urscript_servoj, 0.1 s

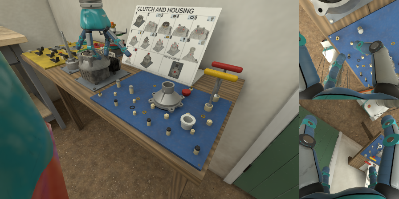R joints 121 70 -78 96 127 -109 -32, 383 -249 1301, 0 0 -100, 0 100 0, 126, tips 0 -73 123, 72 0 123, 0 72 123, -72 0 123. L joints 61 106 -82 120 -87 63 55, 318 492 945, 1 1 -100, 89 45 1, 23, tips 0 18 123, 96 0 108, 0 -18 123, -97 0 108. Torso joints 483. Base. Head 47 37. Camera 135 64 1090, 54 58 -61, 73 -68 0
servoj([2.1154, 1.2254, -1.3528, 1.6718, 2.2085, -1.9035, -0.5637]) # right
rq_move(0) # right
set_thumb([0.000, -0.073, 0.123]) # right
set_index([0.072, 0.000, 0.123]) # right
set_middle([0.000, 0.072, 0.123]) # right
set_ring([-0.072, 0.000, 0.123]) # right
servoj([1.0687, 1.8522, -1.4396, 2.1020, -1.5183, 1.0928, 0.9532]) # left
rq_move(208) # left
set_thumb([0.000, 0.018, 0.123]) # left
set_index([0.096, 0.000, 0.108]) # left
set_middle([0.000, -0.018, 0.123]) # left
set_ring([-0.097, 0.000, 0.108]) # left
set_torso([0.483])
set_base([0.000, 0.000, 0.0000])
set_head([0.8233, 0.6530])

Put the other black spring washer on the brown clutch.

servoj([2.1180, 1.2244, -1.3521, 1.6681, 2.2097, -1.9068, -0.5641]) # right
servoj([1.2396, 1.8291, -1.6037, 2.1609, -1.5538, 1.0905, 0.8450]) # left
set_index([0.096, 0.000, 0.109]) # left
set_ring([-0.096, 0.000, 0.108]) # left
set_torso([0.481])
set_base([0.000, 0.000, 0.0001])
set_head([0.8221, 0.6522])
